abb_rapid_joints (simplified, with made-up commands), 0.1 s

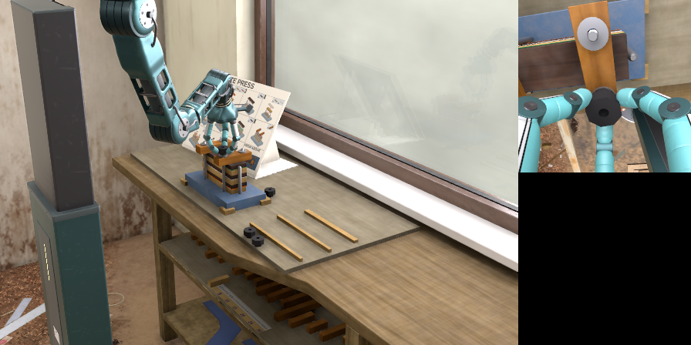R joints -32 18 93 14 -74 160, 457 268 200, -1 0 -100, -60 -80 1, 30, tips 0 -23 152, 20 11 153, -20 12 152. Torso joints 828. Base. Camera -487 -1534 926, 48 80 -37, 86 -51 0
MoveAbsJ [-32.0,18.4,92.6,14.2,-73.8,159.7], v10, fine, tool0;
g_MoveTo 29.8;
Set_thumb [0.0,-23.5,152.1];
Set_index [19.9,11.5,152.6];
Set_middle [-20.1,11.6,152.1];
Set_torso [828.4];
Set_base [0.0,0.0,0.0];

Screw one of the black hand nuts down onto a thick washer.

MoveAbsJ [-33.2,17.8,93.4,9.8,-72.1,165.8], v200, fine, tool0;
g_MoveTo 16.9;
Set_thumb [0.0,-24.5,152.1];
Set_index [20.9,11.5,152.6];
Set_middle [-21.1,11.6,152.2];
